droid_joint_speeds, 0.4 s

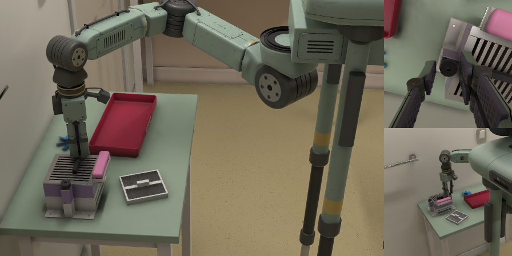R joints 44 99 -85 104 100 -93 42, 715 72 838, 0 0 -100, -31 95 0, 32. Torso joints 580. Base. Camera 328 1284 1690, 8 -84 -54, -100 -9 0

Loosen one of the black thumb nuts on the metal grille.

[0.01, 0.15, -0.11, 0.00, 0.12, 0.14, 2.16, 0.74, 0.000, 0.000, 0.000, 0.000]
